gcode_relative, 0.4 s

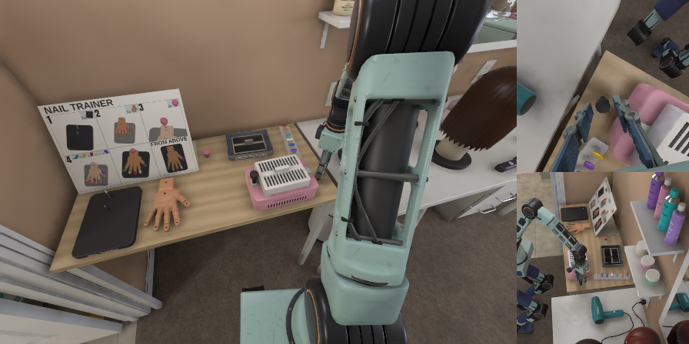R 483 -124 57, -1 0 -100, -83 55 1, 42. Base. Camera -1 131 599, 66 -3 -75, -5 -100 0

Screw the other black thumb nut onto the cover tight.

G91 G1 X0.5 Y-0.2 Z-1.4 A0.0 B0.0 C0.0 S21.4
